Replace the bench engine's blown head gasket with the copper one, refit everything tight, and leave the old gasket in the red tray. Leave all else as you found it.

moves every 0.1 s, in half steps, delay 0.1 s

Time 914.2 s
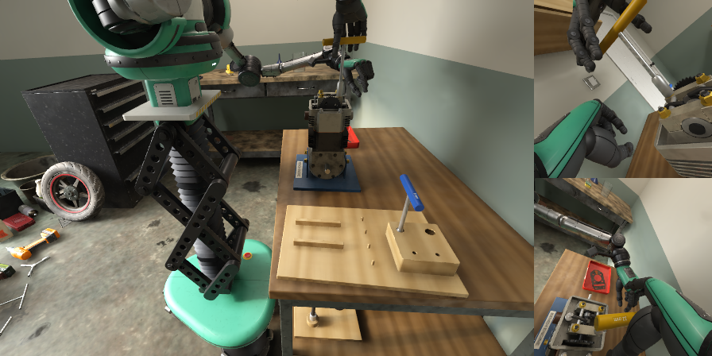C531 R553520452498600502545499589096t516479620i522615620m504627620r485622615l467615594e506476354 L577551465526580446470560574007t515468624i515437625m506456574r490460566l478461560e481541532

R500496500m500508497r499508496
R500482500498504500500r500504498
R498466500494510499500
R496466502487526493500
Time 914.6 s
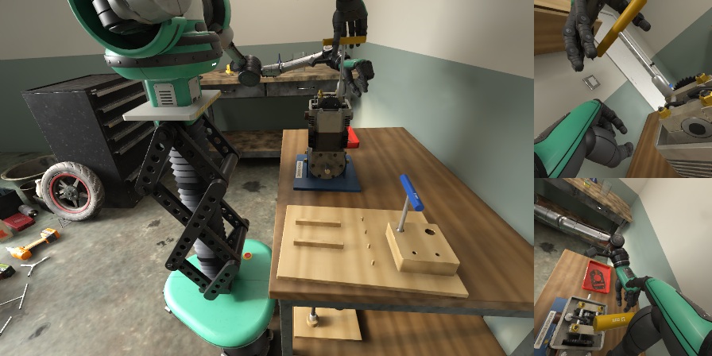C531 R553518452498600501546500589096t516479619i522617619m504635617r485630611l467615594e506476354 L577551465526580446470560574007t515468624i515437625m506456574r490460566l478461560e481541532

R494476505481542488500e494436527
R495484507476552484500e494426541
R497486506474554484500e495432553
R497486506474554484500e496438565
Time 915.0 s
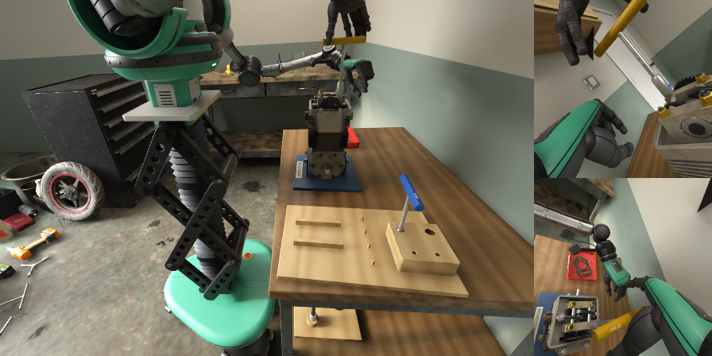C531 R552513452504599487570506571096t516479619i522617619m504635617r485630611l467615594e505465359 L577551465526580446470560574007t515468624i515437625m506456574r490460566l478461560e481541533

R498488504476554484500e495446573
R498486504476554484500
R498488504476552484500
R496492502477546486500
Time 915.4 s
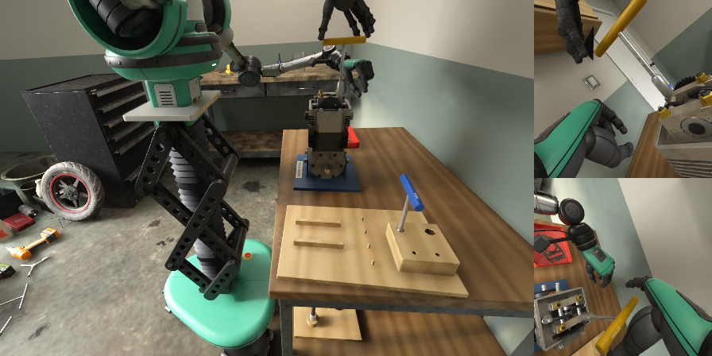C531 R552511452506594467593506535096t516479619i522617619m504635617r485630611l467615594e503452377 L577551465526580446470560574007t515468624i515437625m506456574r490460566l478461560e481541533

R498502498481536490500
R499512494490522495500
R501520490496508498500
R501516490
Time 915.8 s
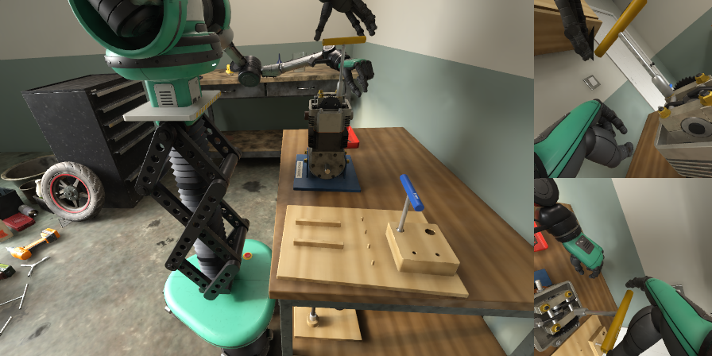C531 R552512451504590458598504518096t516479619i522617619m504635617r485630611l467615594e503451385 L577551465526580446470560574007t515468624i515437625m506456574r490460566l478461560e481541533

R500508496
hold
hold
hold
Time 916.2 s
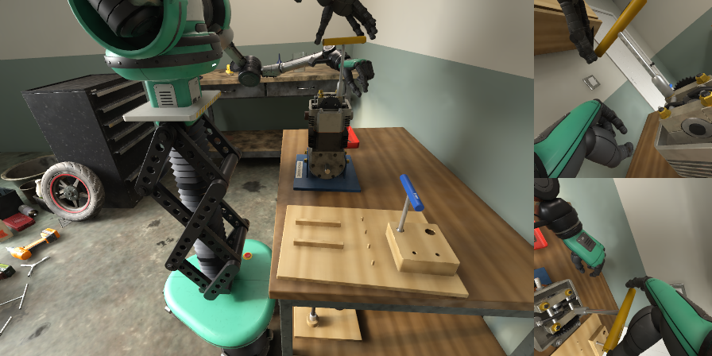C531 R552513450504590457598504518096t516479619i522617619m504635617r485630611l467615594e503452385 L577551465526580446470560574007t515468624i515437625m506456574r490460566l478461560e481541533

hold
Rt499508503m500485507
Rt499521505m500480509
Rm500480508
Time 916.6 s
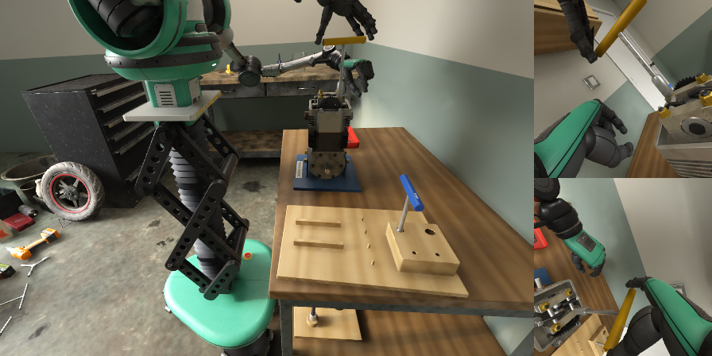C531 R552513450504590457598504518096t515487622i522617619m504623623r485630611l467615594e503452385 L577551465526580446470560574007t515468624i515437625m506456574r490460566l478461560e481541533

Rt499512501m500484504
Rt504508501m500479506
Rt502508501
Rt502507501
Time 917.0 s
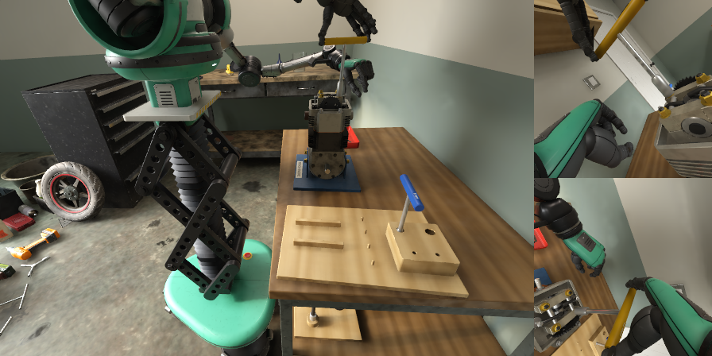C531 R552514450504590457598504518096t518490621i522617619m503620624r485630611l467615594e503452385 L577551465526580446470560574007t515468624i515437625m506456574r490460566l478461560e481541533

Rt502509502m501484504
hold
Rt502509502m502486504
hold
hold
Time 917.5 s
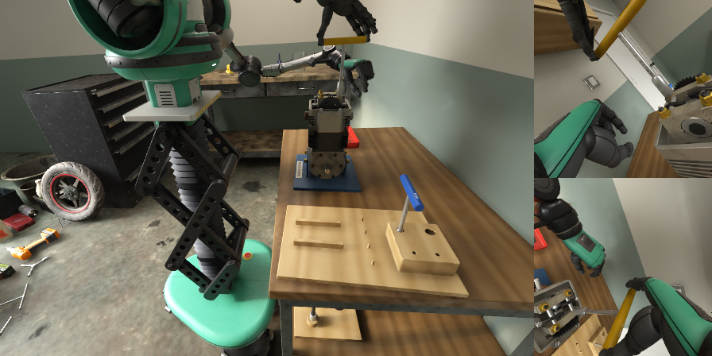C531 R552513450505590457598503519096t520489621i522617619m504618624r485630611l467615594e503452384 L577551465526580446470560574007t515468624i515437625m506456574r490460566l478461560e481541533

R496500498502490500500
R496500496502480500500
R498496496502484500500
R500494496e495492492
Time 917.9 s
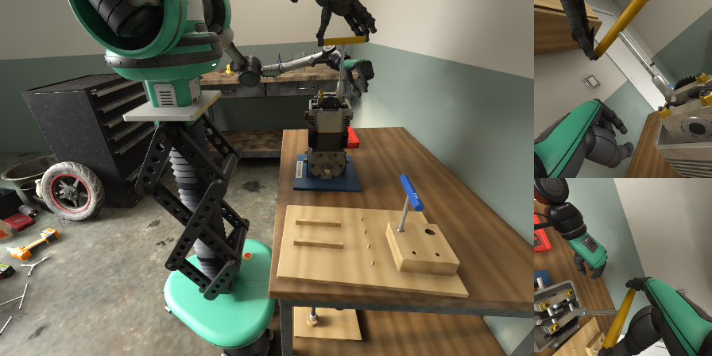C531 R552513450510591459596502528096t522489621i522617619m504618624r485630611l467615594e503451381 L577551465526580446470560574007t515468624i515437625m506456574r490460566l478461560e481541533

R500490500
R498484502
R498476502
R494472501500498500500
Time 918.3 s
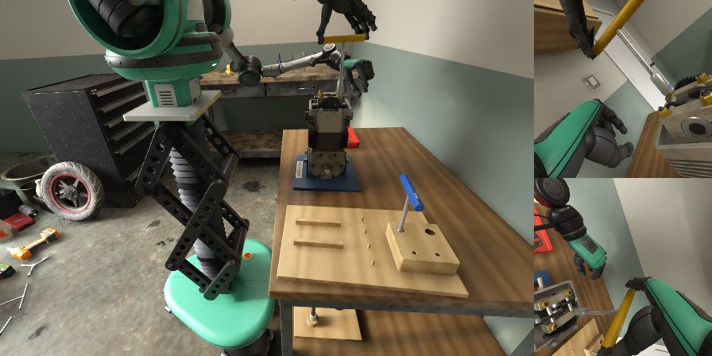C531 R552512450509591459596502528096t523489621i522617619m504618625r485630611l467615594e502450380 L577551465526580446470560574007t515468624i515437625m506456574r490460566l478461560e481541533

R478476500500490500500
R456486504500480500500
R436492508500470500500
R430496508500468500500
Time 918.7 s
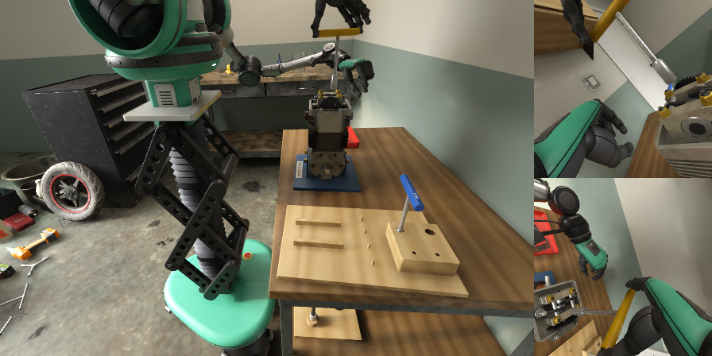C531 R547508451513591460593502537096t523488621i522617619m505617625r485630611l467615594e501448378 L577551465526580446470560574007t515468624i515437625m506456574r490460566l478461560e481541533

R450508504500476500500e492492477
R476518502
R494518501
R498508502500500502500
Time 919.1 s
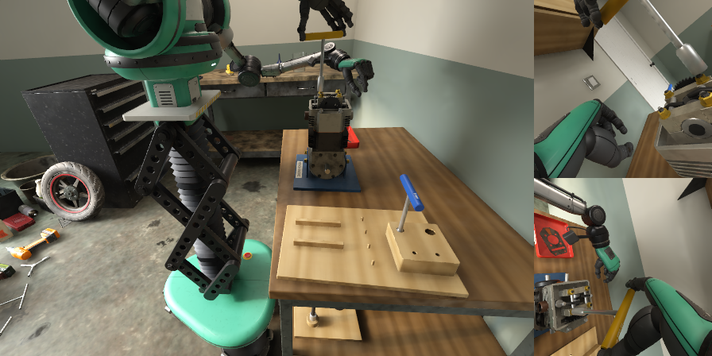C531 R538510451519591463587502549096t523488621i522617619m505617625r485630611l467615594e500447373 L577551465526580446470560574007t515468624i515437625m506456574r490460566l478461560e481541533

hold
R500498500t503508502
Rt501507501m500489502 Li500501500
Rt498507501m500486503 Ll501500500
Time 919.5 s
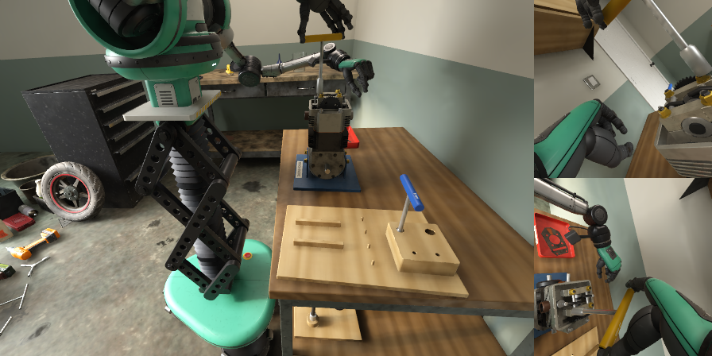C531 R538510452518591463587503549096t525490621i522617619m505613626r485630611l467615594e500447373 L577551465526580446470560574007t515468624i515437625m507456574r490460566l478461560e481541533

Rt493507500m500486503
R503496494500496498500t491507500m500486502
R507496489500494498500m501486502
R507496489500494498500t495510501m501486502
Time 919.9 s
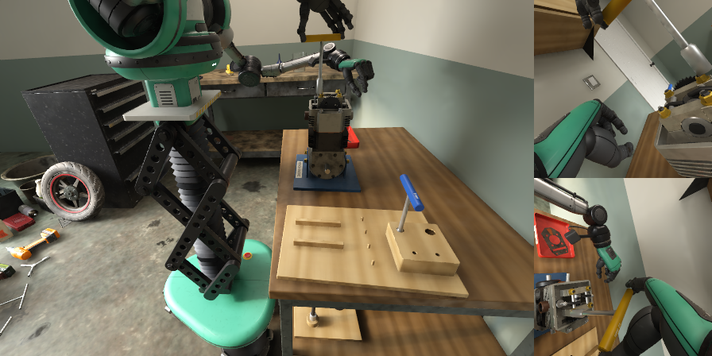C531 R539510451520591463586502550096t519488619i522617619m504610627r485630611l467615594e500447373 L577551465526580446470560574006t515468624i515438625m506456574r490460566l479461560e481541533

Rt496511502m500486502
R500500500t496513502m500485502
R498502502t497514501m500484502
R498504502t498506500
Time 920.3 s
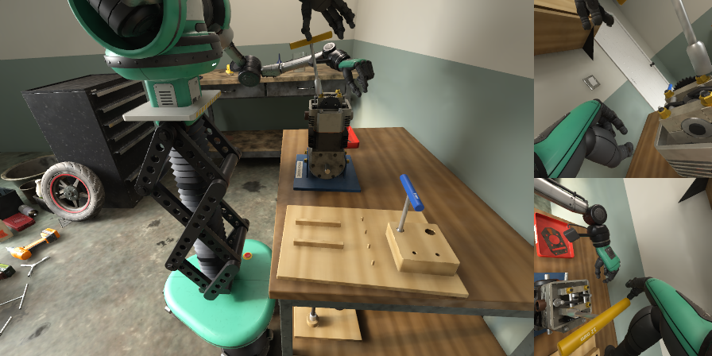C531 R540510450521591463585502552092t514499620i522617619m504596629r485630611l467615594e500448371 L577551465526580446470560574006t515468624i515438625m506456574r490460566l479461560e481541533

R500504500
Rt499500500
hold
hold
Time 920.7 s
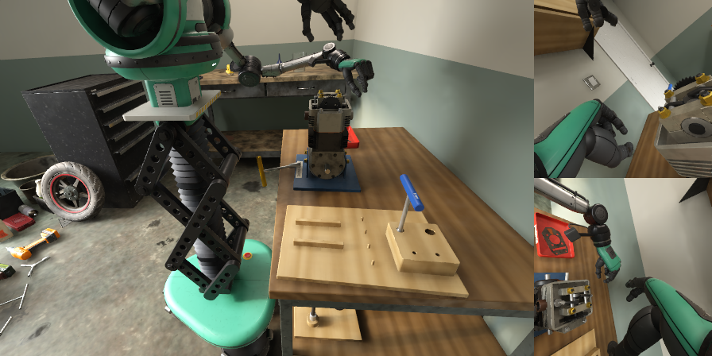C531 R540511450521591463585502552089t512501620i522617619m504594629r485630611l467615594e500448371 L577551465526580446470560574006t515468624i515438625m506456574r490460566l479461560e481541533

hold
hold
hold
hold
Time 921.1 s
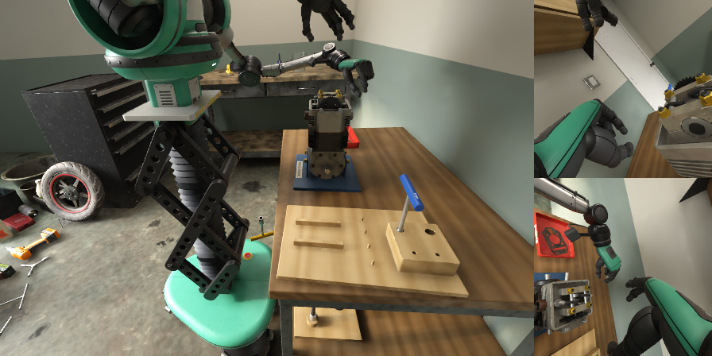C531 R540511450521591463585502552090t512501620i522617619m504594629r485630611l467615594e500448371 L577551465526580446470560574006t515468624i515438625m506456574r490460566l479461560e481541533

hold
hold
hold
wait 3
R488500495503482506500
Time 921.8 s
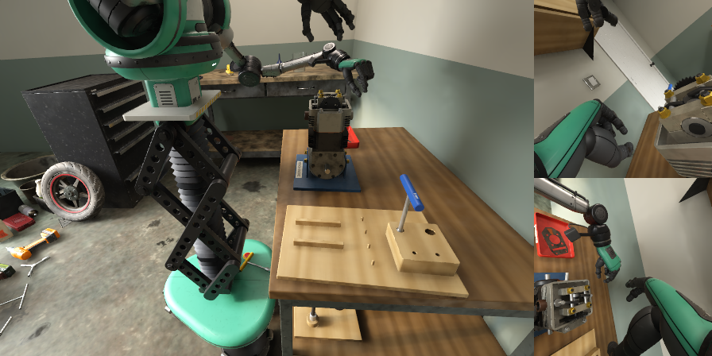C531 R540511450521591463585502552090t512501620i522617619m504594629r485630611l467615594e500448371 L577551465526580446470560574006t515468624i515438625m506456574r490460566l479461560e481541533

R475500492503464512500
R465502487503450516500
R461502485506444518500
R461502485506440518500e487534427
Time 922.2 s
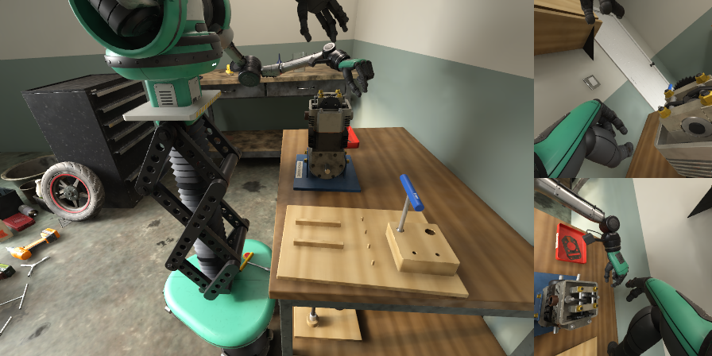C531 R536511449522593469573506568090t512501620i522617619m504594629r485630611l467615594e499451363 L577551465526580446470560574006t515468624i515438625m506456574r490460566l479461560e481541533

R461502487506440518500
R461504487504440518500
R461504487504440520500
R463504487504440520500
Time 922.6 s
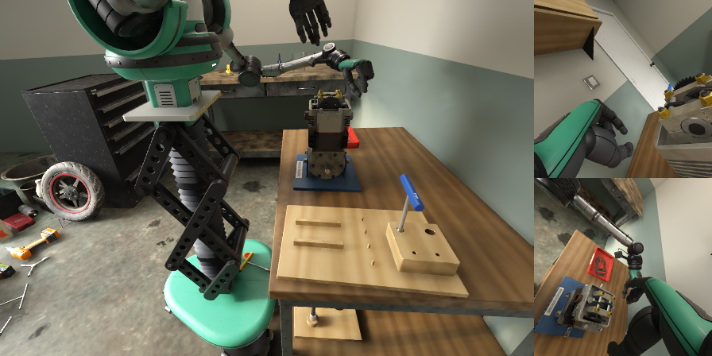C531 R527512447520596483533510594090t512501620i522617619m504594629r485630611l467615594e497461347 L577551465526580446470560574006t515468624i515438625m506456574r490460566l479461560e481541533

R463502487506440520500
R463502487506440520500
R463504487504440520500
R463504489504440520500e512542501
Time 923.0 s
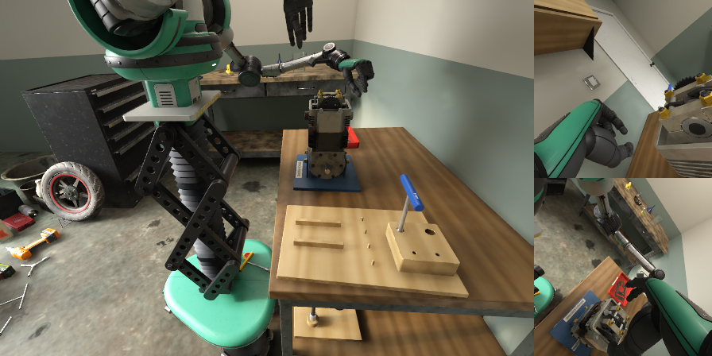C531 R520512445514599493496508600090t512501620i522617619m504594629r485630611l467615594e498469343 L577551465526580446470560574006t515468624i515438625m506456574r490460566l479461560e481541533

R463504491504442518500e512536505
R467502491503448516500e515532515
R473504492503456514500e513526513
R486500495501474508500e509512511
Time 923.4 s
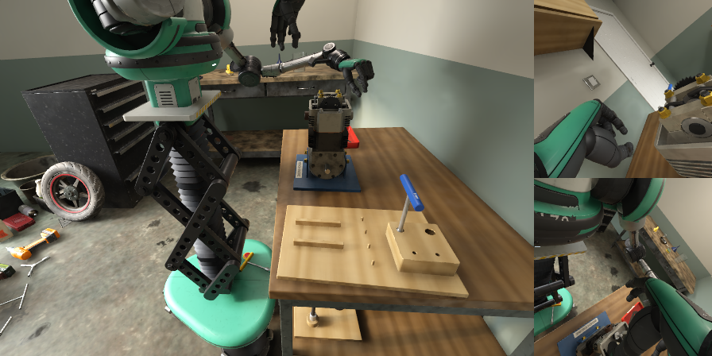C531 R512513443503600500454501589090t512501620i522617619m504594629r485630611l467615594e501478344 L577551465526580446470560574006t515468624i515438625m506456574r490460566l479461560e481541533

R494500499500490504500
hold
hold
hold
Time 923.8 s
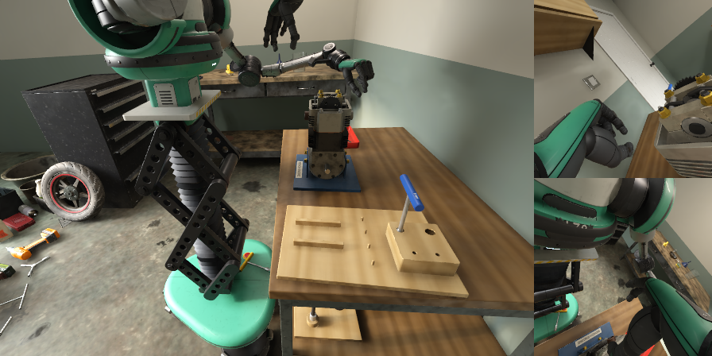C531 R510513443500600501447499585090t512501620i522617619m504594629r485630611l467615594e501479345 L577551465526580446470560574006t515468624i515438625m506456574r490460566l479461560e481541532

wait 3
R500500498
hold
hold
R500500500
hold
R503500492500504500500 L501494508
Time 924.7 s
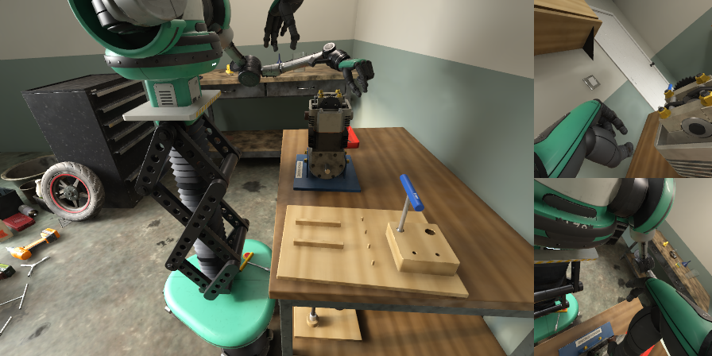C531 R510513442500600501447499585090t512501620i522617619m504594629r485630611l467615594e501479345 L577551465526580446470560574006t515468624i515438625m506456574r490460566l479461560e481541532

R512502473500510500500 L502484526
R523502446500520500500 L506468550
R535502419500530500500 L509454574500502500500
R543502402500536500500e437506425 L504446584504510504500
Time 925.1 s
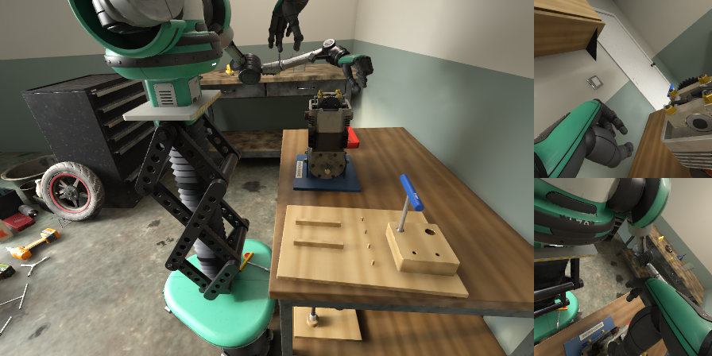C531 R515513433500600501458499591090t512501620i522617619m504594629r485630611l467615594e495480336 L578546474525580446471560575006t515468624i515438625m506456574r490460566l479461560e482538536

R547502393500538500500e429504428 L489444581511524507500
R547504393498540500500e428504436 L474450569515538511500
R549504393498540500500e431506446 L465460553519546512500
R549504393498540500500 L460468542519550514500
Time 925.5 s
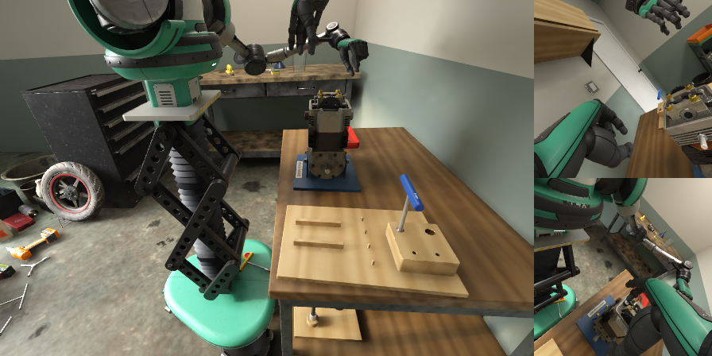C531 R523514415500600501481499598090t512501620i522617619m504594629r485630611l467615594e484481326 L574537487512585449482553583006t515468624i515438625m506456574r490460566l479461560e487531540

R549502393500540500500 L457470536521552514500
R547504393500538500500 L457470532522552516500
R545504398498538500500 L457470530522552516500e545444492
R540504410498534500500 L458474528521548514500e538444497
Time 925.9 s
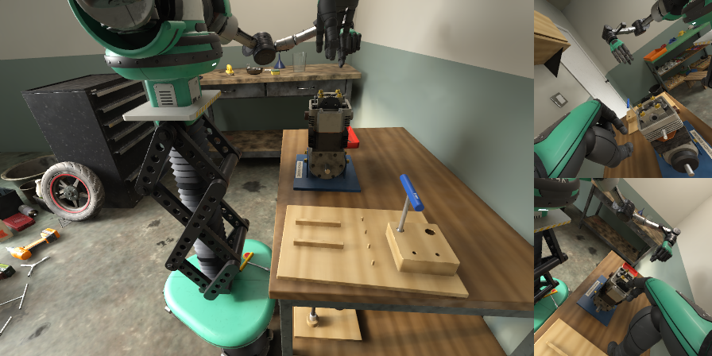C531 R534515391500600501512499599090t512501620i522617619m504594629r485630611l467615594e469483317 L564531495485592463512539591006t515468624i515438625m506456574r490460566l479461560e498518539

R528502435498524500500 L464478527519542510500e526444504
R518500458500516498500 L468480523515538511500e519434512
R512500473498510498500 L472480521513534509500e514418521
L474482520513530509500e508414519
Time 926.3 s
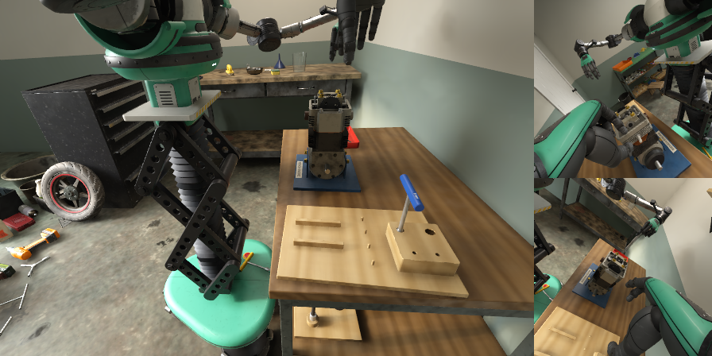C531 R538515381500600501525499597090t512501620i522617619m504594629r485630611l467615594e465484315 L557527500473594478533531589006t515468624i515438625m506456574r490460566l479461560e502509540

R502498496 L476484518513528507500e507410513
R500500500500500500500 L481492514509520507500e505434506
hold
hold
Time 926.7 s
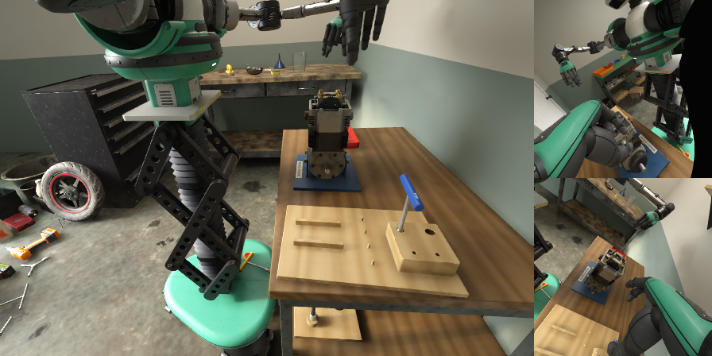C531 R539515380501600500526500597090t512501620i522617619m504594629r485630611l467615594e465484315 L553524504465593490546526585006t515468624i515438625m506456574r490460566l479461560e503492543

hold
hold
B499500500
B493499500
B483499500
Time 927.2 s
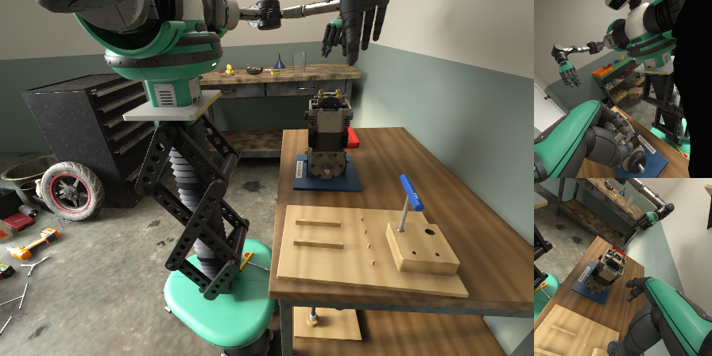C531 R539515380501600500526500597090t512501620i522617619m504594629r485630611l467615594e465484315 L553525504465593490546526585006t515468624i515438625m506456574r490460566l479461560e503492543

L494498501 B471500500
B461501499
B451500499
B443500499
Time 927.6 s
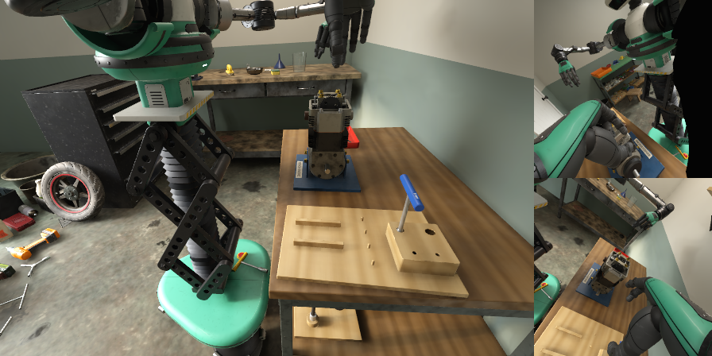C531 R530516380500600500526500597090t512501620i522617619m504594629r485630611l467615594e455484316 L544525504465593490546526585006t515468624i515438625m506456574r490460566l479461560e494492544

B437500500
B432500499
B428500499
L498498500 B426500499
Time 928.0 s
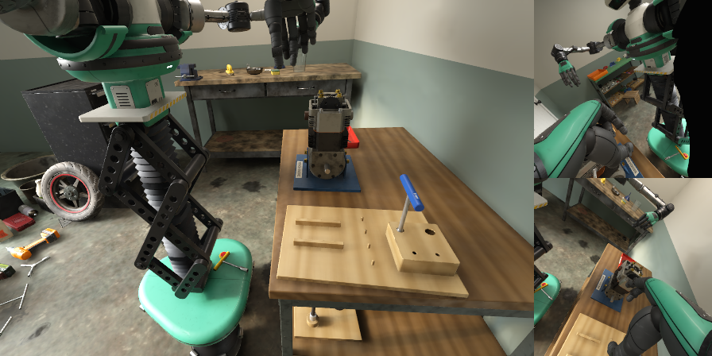C531 R505516383500600500526500597090t512501620i522617619m504594629r485630611l467615594e430484318 L519525507465593490546526585006t515468624i515438625m506456574r490460566l479461560e469492546

B427500500
B428500500
B432500499
B437500499
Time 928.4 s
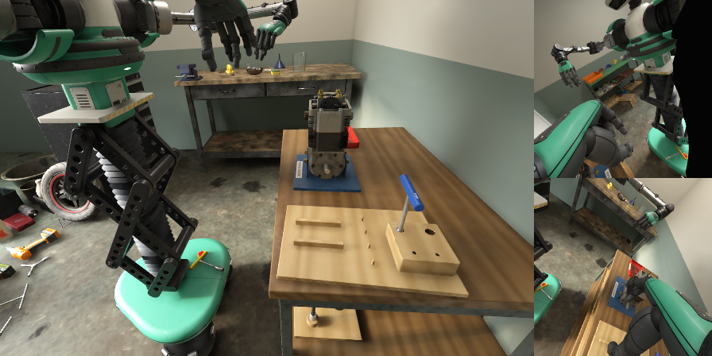C531 R475515385501600500526500596090t512501620i522617619m504594629r485630611l467615594e401484320 L489524509465593490546526585006t515468624i515438625m506456574r490460566l479461560e440492548

B445500499
B453500500
B462500500
B472500500
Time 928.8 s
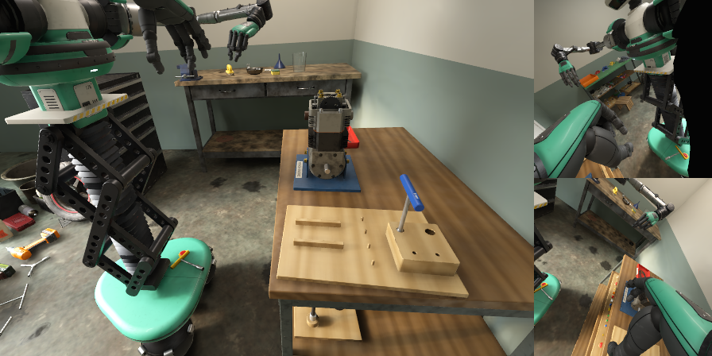C531 R450515387501600500527500596090t512501620i522617619m504594629r485630611l467615594e374484323 L464524511466593490546526585006t515468624i515438625m506456574r490460566l479461560e414492551

B484500500
hold
hold
hold
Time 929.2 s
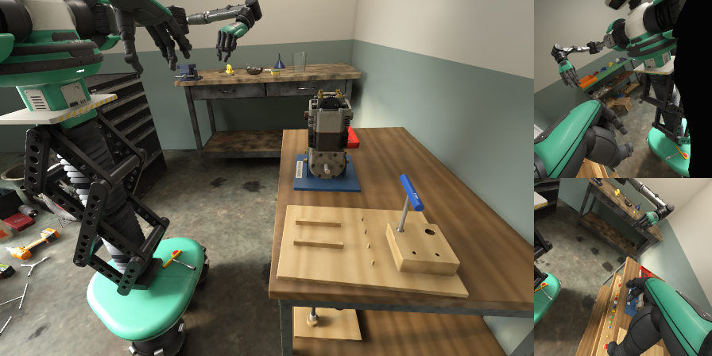C531 R444515388501600500526500596090t512501620i522617619m504594629r485630611l467615594e370484323 L458524512466593490546526585006t515468624i515438625m506456574r490460566l479461560e410492551

hold
hold
hold
hold
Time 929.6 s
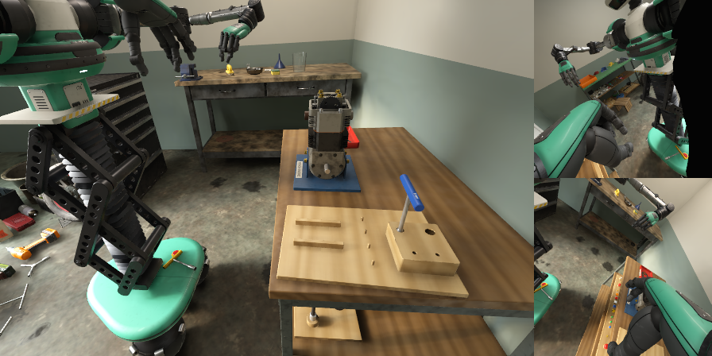C531 R445516388500600500527500596090t512501620i522617619m504594629r485630611l467615594e370484323 L460525512465593490546526585006t515468624i515438625m506456574r490460566l479461560e410492551

hold
hold
hold
R500504500e502510502 L500504500
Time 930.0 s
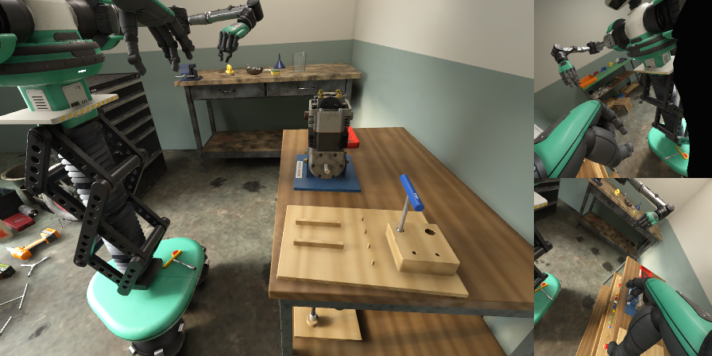C531 R445516388501600500526500596090t512501620i522617619m504594629r485630611l467615594e370484323 L459525512465593490546526585006t515468624i515438625m506456574r490460566l479461560e410492551

R498512500e504524500 L498512500e500510502
R498522500e504538500 L498522500e500520504
R500528500e504544500 L500528500e500530504
R502534500e506550499 L502534500e502540504
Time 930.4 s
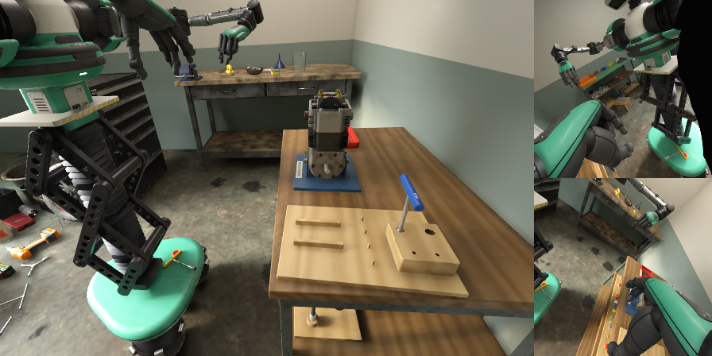C531 R445519388501600500526500596090t512501620i522617619m504594629r485630611l467615594e371490323 L459528512465593490546526585006t515468624i515438625m506456574r490460566l479461560e410496552

R502542500e506556499 L502542500e502550504
R500550500e506562499 L500550500e502556504
R500552500e504556498 L500552500e502552504
R500550500e504552498 L500548500e502550504
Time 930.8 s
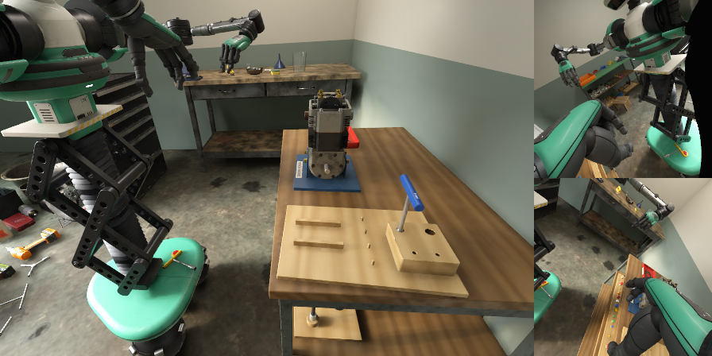C531 R445528388500600500526500596090t512501620i522617619m504594629r485630611l467615594e371501323 L460537512465593490546526585006t515468624i515438625m506456574r490460566l479461560e411506552

R500546500e506550497 L498546500500500502500e503550506
R500544500500500502500e506554497 L498544500e503552506
R500540500e506552497 L500542500e503550506
R500538500e506548497 L502538500e503548506
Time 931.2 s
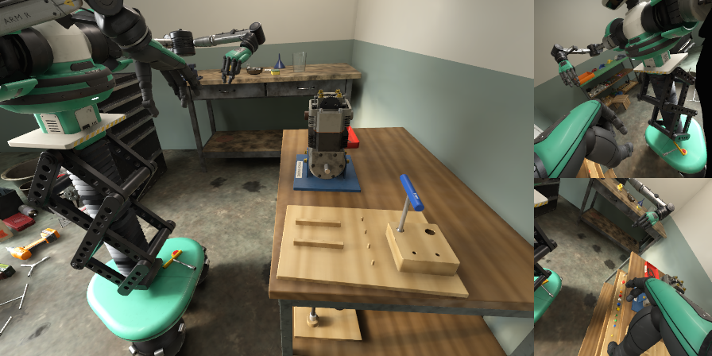C531 R445538388500600500526500596090t512501620i522617619m504594629r485630611l467615594e372512322 L459547512464593490546527585006t515468624i515438625m506456574r490460566l479461560e411516553

R500540500e506550497 L500540500e503550506
R500542500e504550498 L500540500e503550506
R500542500e504546498 L500540500e503548506
R500538500e504544496 L500538500e503546506
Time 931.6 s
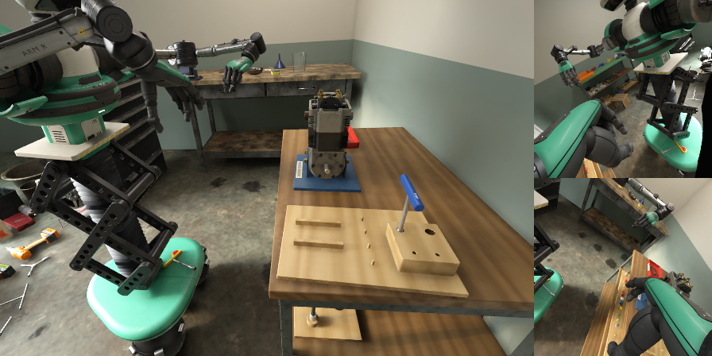C531 R445545388500600500526500596090t512501620i522617619m504594629r485630611l467615594e373519322 L460554512465593490546527585006t515468624i515438625m506456574r490460566l479461560e412524554

R500538500e506544497 L500540500e503548508
R500542500e506548495 L500542500e503552508
R500544500e506552495 L500546500e505556508
R500548500e506556495 L500548500e505560508
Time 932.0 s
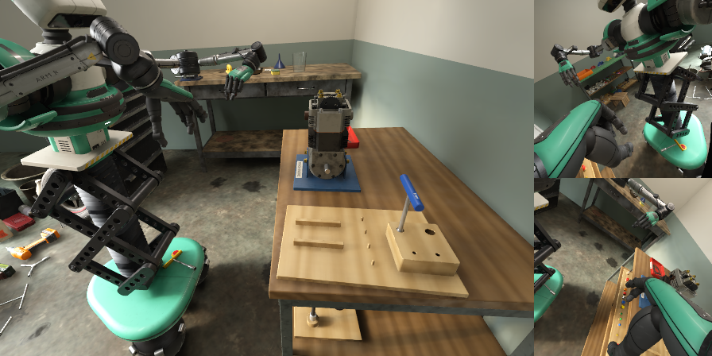C531 R445554388500600500526500596090t512501620i522617619m504594629r485630611l467615594e374531321 L460563512465593490546527585006t515468624i515438625m506456574r490460566l479461560e412536556

R500546500e508556495 L500546500e505558508
R500548500e508556495 L500548500500500502500e505560508
R500548500e508556495 L500548498e505562508
R500548500e508556495 L500548500e505562508
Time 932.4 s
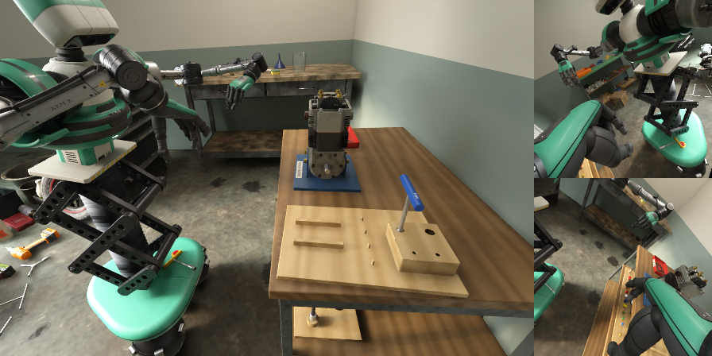C531 R445563388500600500526500596090t512501620i522617619m504594629r485630611l467615594e375539320 L460572512464593490546527585006t515468624i515438625m506456574r490460566l479461560e413545557

R500548500e508556495 L500546500e505562508
R500548500e508556495 L500548500e505562508
R500550500500500502500e510556495 L500550500e505562508
R500548500e510556495 L500550500e505562508
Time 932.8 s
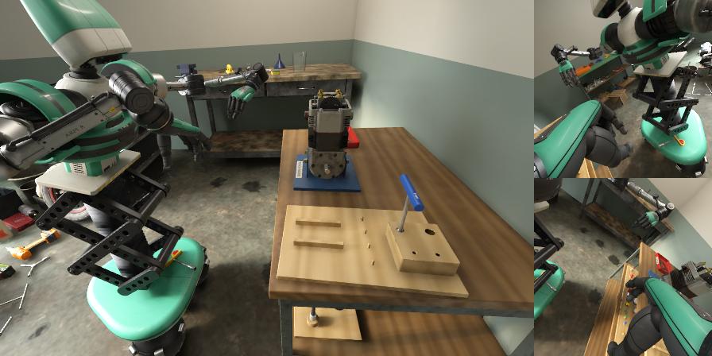C531 R446574388500600500526500596090t512501620i522617619m504594629r485630611l467615594e377554319 L460583512464593490546527585006t515468624i515438625m506456574r490460566l479461560e414561559

R500544500e510554495 L500544500e505560508
R500544500e508554495 L500542500e505560508
R500546500e508554495 L500544500e505560508
R500546500e508554495 L500546498e505560508
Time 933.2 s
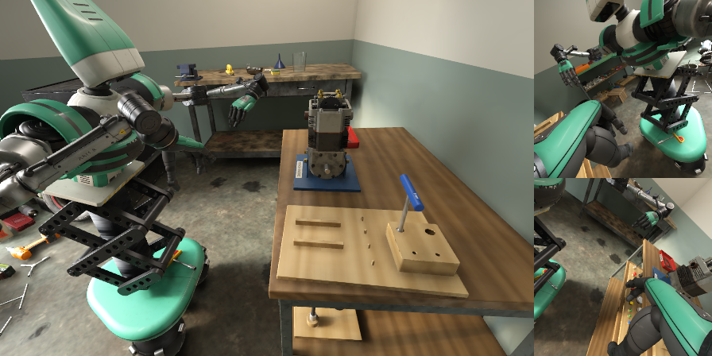C531 R446583388499600500526500596090t512501620i522617619m504594629r485630611l467615594e378564318 L460592512464593490546527585006t515468624i515438625m506456574r490460566l479461560e415573561

R500546500e508554495 L500548498e505560508
R500542500e508554495 L500542500e505558508
R498544500e508552495 L498544500e505560508
R498544502e508554495 L498542500e505560508
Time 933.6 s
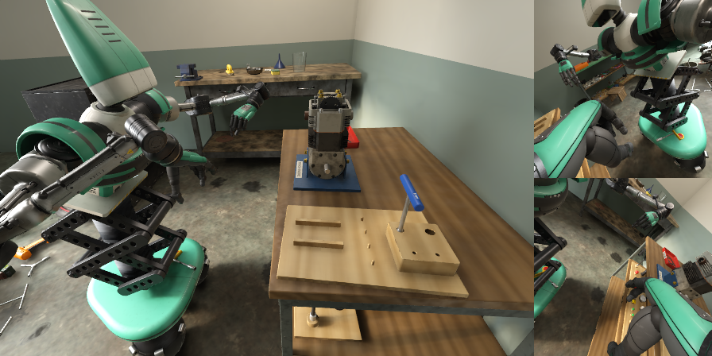C531 R446592388499600500527500596090t512501620i522617619m504594629r485630611l467615594e380575317 L460601512464593490546527585006t515468624i515438625m506456574r490460566l479461560e416584562

R498542500e508552495 L498542500e507560507
R498542500e508554495 L500540500e507560507
R498540500500500500500e510556495 L500540500e507560507
R500534500500500498500e516558496 L498532500500500498500e509558507
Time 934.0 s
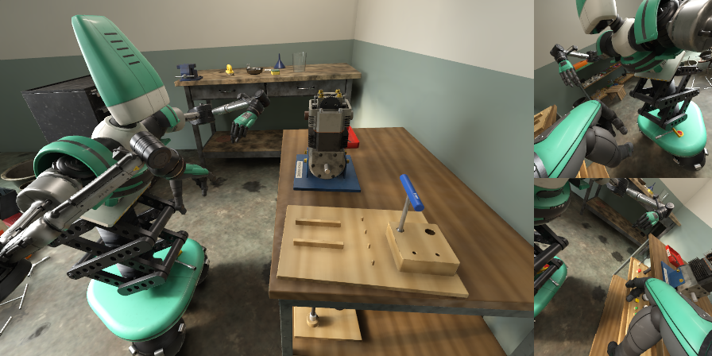C531 R445600388499600500527500596090t512501620i522617619m504594629r485630611l467615594e381583316 L460609512464593490546527585006t515468624i515438625m506456574r490460566l479461560e417593564

R498524500e514546497 L498524500e507546505
R498516500e508532499 L498516500e504532504
R496506500e504516500 L498506500e504516500
hold
